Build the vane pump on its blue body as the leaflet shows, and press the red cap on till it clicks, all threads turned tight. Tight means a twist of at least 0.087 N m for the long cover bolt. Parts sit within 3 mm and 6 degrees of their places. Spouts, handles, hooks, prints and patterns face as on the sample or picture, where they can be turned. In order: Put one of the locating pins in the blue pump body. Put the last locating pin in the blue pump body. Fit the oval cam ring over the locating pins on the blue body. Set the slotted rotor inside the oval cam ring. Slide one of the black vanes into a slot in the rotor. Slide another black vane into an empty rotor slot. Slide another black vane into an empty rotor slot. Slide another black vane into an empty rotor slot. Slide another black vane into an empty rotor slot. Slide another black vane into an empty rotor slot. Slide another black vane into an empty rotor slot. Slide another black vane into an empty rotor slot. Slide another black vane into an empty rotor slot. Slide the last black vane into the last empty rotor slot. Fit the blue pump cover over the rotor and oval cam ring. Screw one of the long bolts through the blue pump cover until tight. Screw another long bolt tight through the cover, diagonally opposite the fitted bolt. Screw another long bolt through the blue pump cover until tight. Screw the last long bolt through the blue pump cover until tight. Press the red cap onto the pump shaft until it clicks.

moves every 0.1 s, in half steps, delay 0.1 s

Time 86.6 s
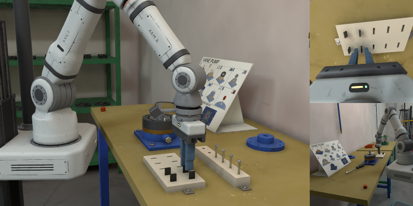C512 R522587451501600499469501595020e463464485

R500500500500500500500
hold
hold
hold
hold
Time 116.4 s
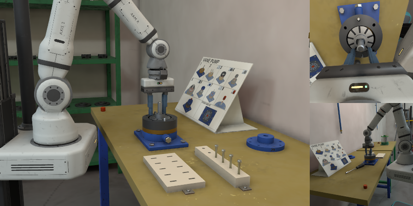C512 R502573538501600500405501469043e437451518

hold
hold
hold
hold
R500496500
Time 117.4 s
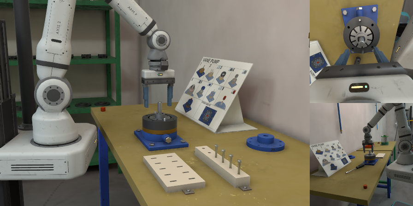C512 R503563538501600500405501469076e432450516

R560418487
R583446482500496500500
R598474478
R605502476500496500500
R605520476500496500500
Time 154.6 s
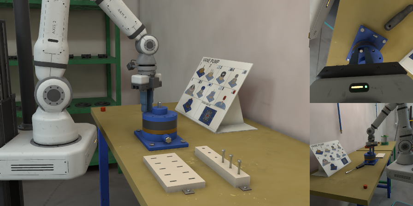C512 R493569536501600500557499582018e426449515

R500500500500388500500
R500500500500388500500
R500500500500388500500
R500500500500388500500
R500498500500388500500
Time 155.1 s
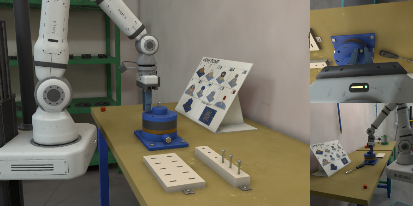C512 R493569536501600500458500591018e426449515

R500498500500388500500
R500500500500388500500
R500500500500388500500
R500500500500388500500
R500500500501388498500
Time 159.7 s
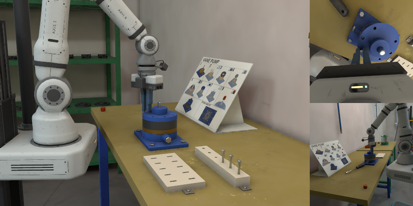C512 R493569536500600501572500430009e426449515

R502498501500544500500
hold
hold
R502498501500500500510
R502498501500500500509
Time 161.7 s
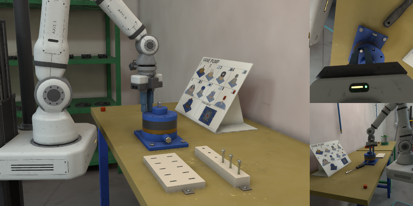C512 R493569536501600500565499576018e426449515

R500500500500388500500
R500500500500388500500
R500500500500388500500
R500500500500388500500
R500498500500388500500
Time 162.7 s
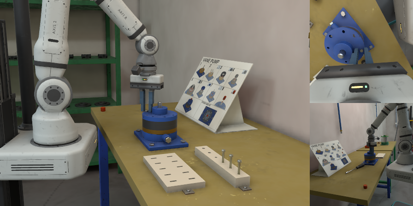C512 R493569536501600500402501520018e426449515

R500500500500388500500
R500500500500388500500
R500500500500388500500
R500500500500396500500
R500498500502434501500
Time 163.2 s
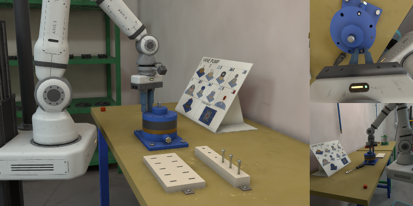C512 R493569536501600500426501433018e426449515

hold
hold
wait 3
R498502499
hold
hold
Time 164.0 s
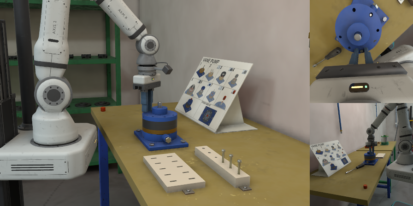C512 R493569536500600501448501414018e426449515

hold
R500500500501500498482
hold
hold
hold
hold
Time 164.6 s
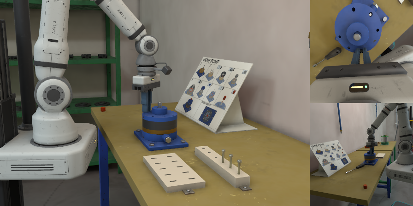C512 R493570536501600501448501414010e426449514

hold
R500500500500514500500
R500500500499538502500
R500500500499566502500
R500500500500588500500
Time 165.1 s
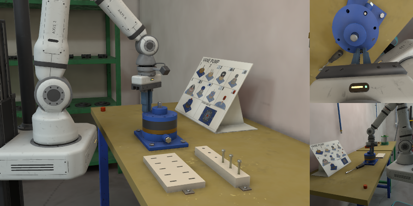C512 R493570536500600501433501426009e426449515

R500500500498600499500
R500500500499604502500
R500500500500606500500
R500500500500606500500
R500498500500606500500
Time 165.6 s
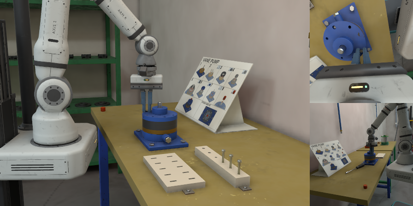C512 R493570536501600501401501510009e426449515

R500498500499606502500
R500498500499606502500
R500498500500606500500
R500498500500606500500
R500498500500606500500
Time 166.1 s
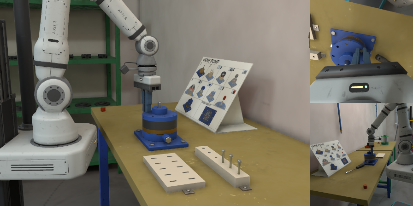C512 R493570536501600500453500589009e426449515

R500498500500604500500
R500498500500604500500
R500498500500606500500
R500498500500606500500
R500498500500606500500
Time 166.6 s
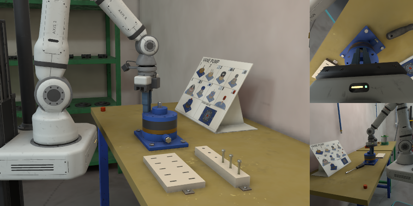C512 R493570536501600500547499588009e426449515

R500498500500606500500
R500498500500606500500
R500498500500606500500
R500498500500606500500
R500498500500604500500
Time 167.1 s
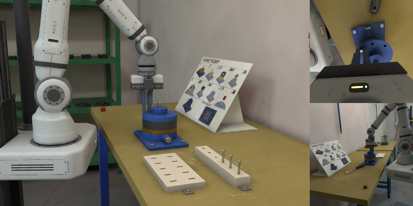C512 R493570536501600500598499519009e426449515

R500498500500604500500
R500498500500606500500
R500498500500584500500
R500498500500544500500
hold
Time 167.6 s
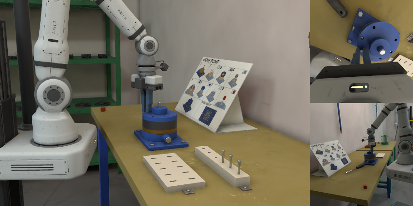C512 R493570536501600501574500432010e426449515

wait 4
R502496501
hold
hold
R502496501500500500510
hold
hold
hold
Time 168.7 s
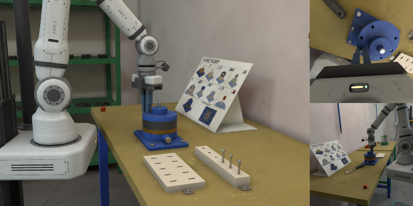C512 R493570536501600500572500431009e426449515

hold
hold
R498500499500488500500
R498500499500464500500
R500500500500440500500
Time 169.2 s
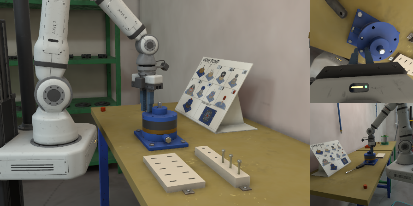C512 R493569536501600500577500436019e426449515

R500500500500418500500
R500500500500406500500
R500500500502404501500
R500500500502404501500
R500500500500404500500
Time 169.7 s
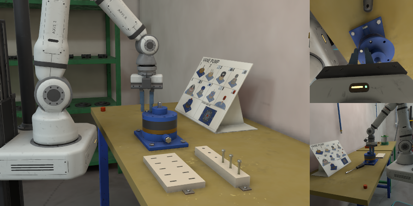C512 R493569536500600501600500509019e426449515

R500500500501402498500
R500500500501402498500
R501500498500404500500
R500498500500404500500
R500498500500402500500
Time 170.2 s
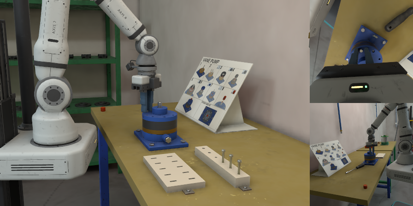C512 R493569536501600501555499584019e426449515

R500500500500402500500
R500492500500424500500
R500478500500464500500
R503456492500488500500
R512438484500492500500
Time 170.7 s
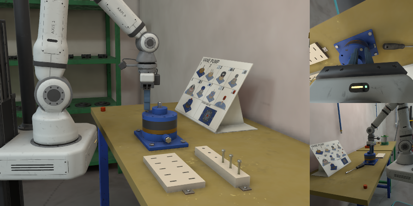C512 R493567536501600501496499600019e425449514

R525438469500484500500
R537456450500474500500
R547480437500468500500
R551502431500466500500
R553512429498464499500
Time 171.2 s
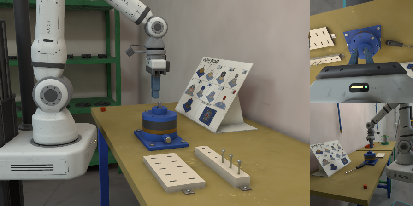C512 R500555526501600501478499597019e421448512

R553516429498464499500
R553516429498464499500
R553516429498462499500
R553514429498462499500
R553514429498464499500
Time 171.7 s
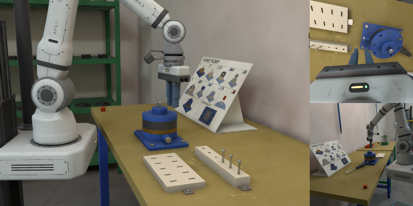C512 R516559505501600501443500582019e435450511

R553516429498464499500
R553516429498464499500
R553514429500462500500
R553514429500462500500
R553516429498464499500
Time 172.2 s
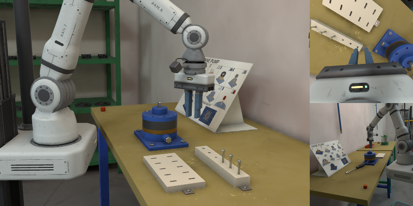C512 R530563486500600501419500558019e451455504

R553514429498464499500
R553516429498464499500
R551522431498464499500
R544536441498470499500
R532554457498478499500
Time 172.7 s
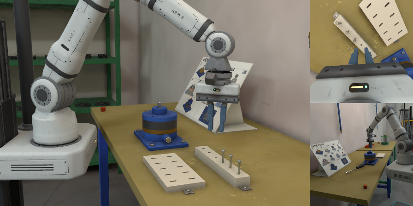C512 R544568467501600500404501528019e466463495

R518558476498486499500
R507548490
R501528498
hold
hold
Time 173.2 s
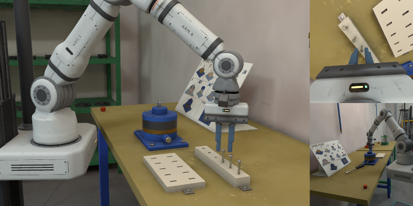C512 R548580462501600499402501520019e475470490

hold
R498500499
hold
R498502499
hold
hold
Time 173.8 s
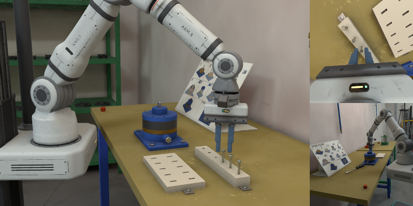C512 R547580462501600499402501520019e474470490

hold
R500500500500500500481
hold
hold
hold
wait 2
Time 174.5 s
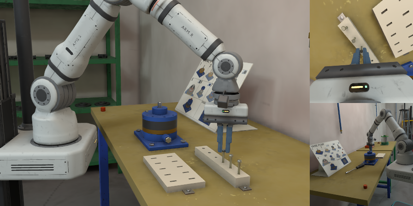C512 R548580462501600499402501520009e475470490

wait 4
R499498502
hold
hold
hold
R500484500
R499466502
R496444505501498498500
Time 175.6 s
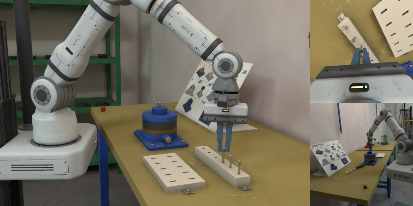C512 R547579462501600499402501520009e474469490

R495432514502494501500
R483432537502486501500
R470442560500476500500
R459456579500468500500
R456466587500466500500
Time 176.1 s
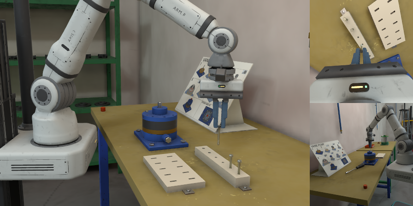C512 R544563470501600500401501510009e464462496

R456472589500464500500
R453472590500464500500
R453472590502464501500
R453472590502464501500
R456472589502464501500
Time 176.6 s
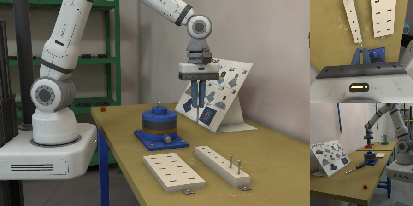C512 R531555494501600499403501477009e449454507

R456472589500464500500
R456476587500466500500
R456484582502468501500
R465506567502474501500
R478528546502480501500
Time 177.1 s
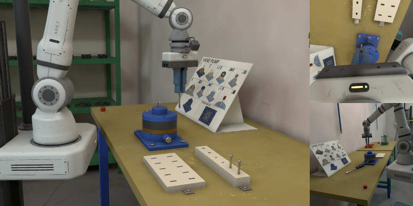C512 R519548517501600499415501447009e434450513

R489536524
R496532509500496500500
R498518503
hold
R500500500
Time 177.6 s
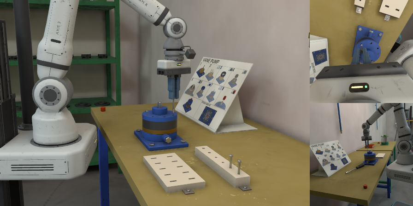C512 R516555524501600500421501439009e435450514

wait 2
R500500500
R500504500
R500512500
R498520499
R500530500
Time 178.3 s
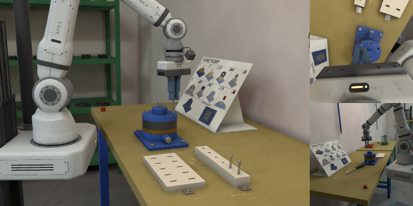C512 R516557524501600500421501439009e436450514

R500538500
R500540500
R500536500
R500528500
R500520500
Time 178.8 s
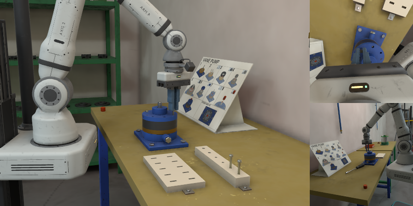C512 R516565524501600500421501439009e442452515

R500510500
R500504500
hold
hold
R500502500500526500500
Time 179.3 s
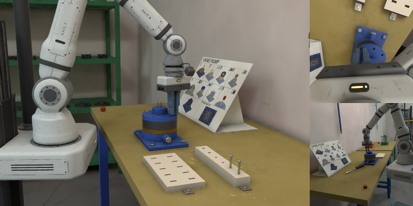C512 R516569524501600500421501439009e443452515

R500502500500556500500
R500502500500582500500
R500502500501600498500
R502502501501608498500
R502502501500608500500
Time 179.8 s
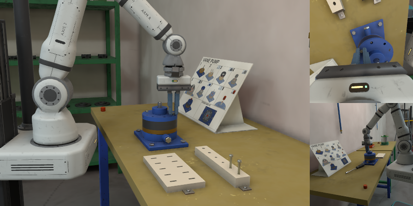C512 R516569524502600500400502500009e443452515

R502502501500608500500
R503502500501608498500
R503502500501610498500
R503502500500610500500
R503502500500608500500
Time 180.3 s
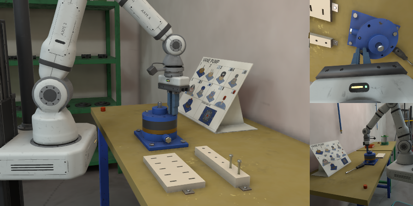C512 R516569524501600500446501584009e443452515

R503502500501608498500
R503500500501610498500
R504500498500610500500
R504500498500608500500
R504500498500608497500
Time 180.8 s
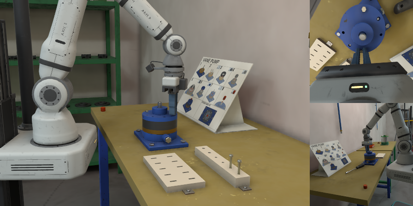C512 R516569524501600500532500595009e443452515

R504500498500610497500
R502500497500610500500
R502500497500608500500
R502500497498608499500
R502500497498610499500
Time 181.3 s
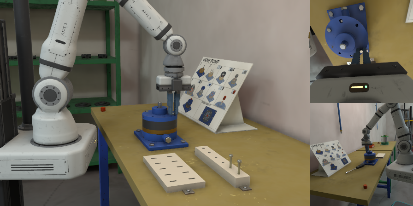C512 R516569524501600500599499515009e443452515

R502500497498610499500
R502500497498608499500
R501500496498608499500
R500500497498610499500
R500500497500602500500
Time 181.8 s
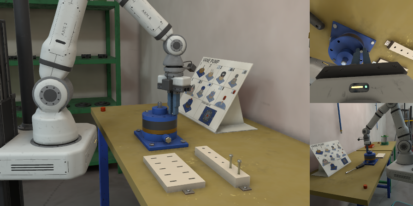C512 R516569524501600500566499425009e444452515

R500500497500564500500
R500500497498524499500
hold
hold
R500498497500500500510
R498498499500496500509
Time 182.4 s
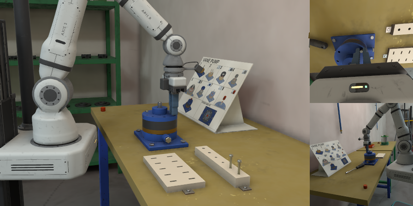C512 R516569524501600500533500405009e443452515

R498498499500472500500
R500498500500444500500
R500498500498418499500
R500500500498398499500
R500500500499390502500
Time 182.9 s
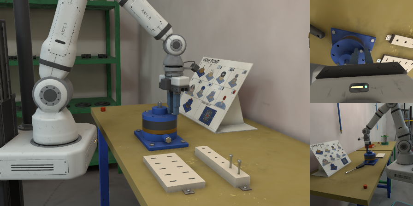C512 R516569524502600500565499424018e443452515

R500500500499388502500
R500500500500388500500
R500498500500388500500
R500498500500388500500
R500500500499388502500
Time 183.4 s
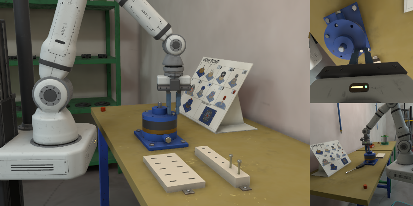C512 R516569524502600500599498517018e443452515

R498500499499388502500
R500500500500388500500
R500500500500388500500
R500500500500388500500
R500500500499388502500
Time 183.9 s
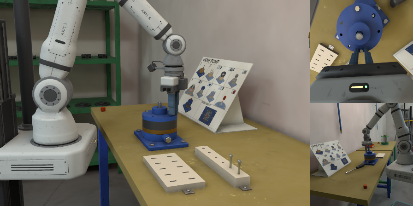C512 R516569524502600500535500594018e443452515

R500500500499388502500
R500500500500388500500
R500500500500388500500
R500500500500388500500
R500500500500388500500
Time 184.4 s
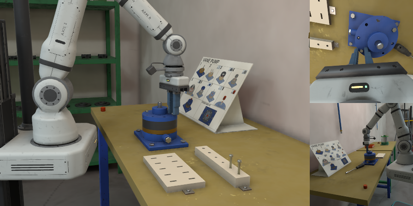C512 R516569524501600500437501578018e443452515

R500498500500390500500
R500498500500388500500
R500500500500388500500
R500500500498388499500
R500500500498388499500
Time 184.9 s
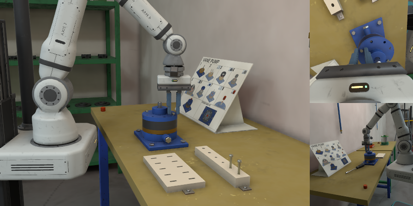C512 R516569524501600500401501486018e443452515

R498500499500396500500
R500500500499434502500
hold
R500500500500496500500
hold
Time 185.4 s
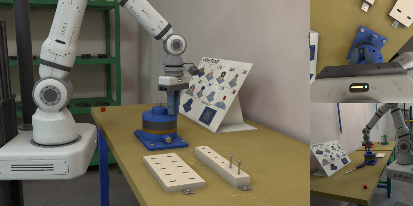C512 R516569524501600499434500425018e443452515

hold
R499498502500502500482
hold
R500500500
hold
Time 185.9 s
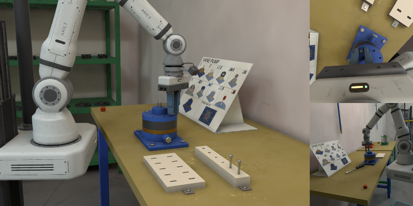C512 R516569524501600500434501425018e443452515

hold
hold
R500500500500504500500
R500500500500526500500
R500500500500556500500
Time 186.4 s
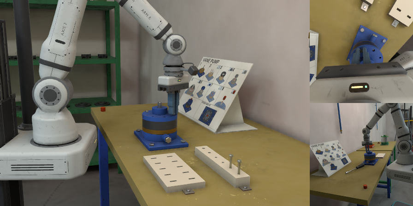C512 R516569524501600500432501427009e443452515

R500500500500584500500
R500500500501602498500
R500500500501610498500
R500500500500612500500
R500500500500612500500
